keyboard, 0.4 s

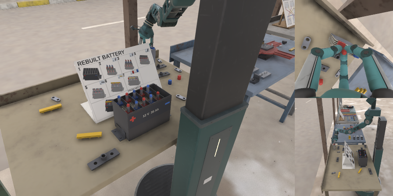R -11 507 1333, -6 94 35, 71 -20 67, 6, tips 0 -14 151, 9 5 152, -8 4 152. Base. Camera 664, 0 57 82, 100 -1 0

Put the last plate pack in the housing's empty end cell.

> r2 i5 e1 l5 z15 thumb 0 -4 4 index 5 2 7 middle -5 2 8
